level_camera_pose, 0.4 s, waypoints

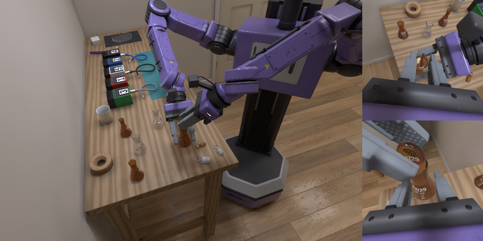R -19 523 458, 16 55 -82, -98 0 -20, 47. L -16 443 462, -69 71 12, 17 0 98, 26. Camera 647, -4 69 72, 100 6 0
R495631364516555418402500480047 L496611366431571512517500598026

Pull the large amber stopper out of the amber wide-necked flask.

R495631365516555418402500480038 L496611366430571512517500599000
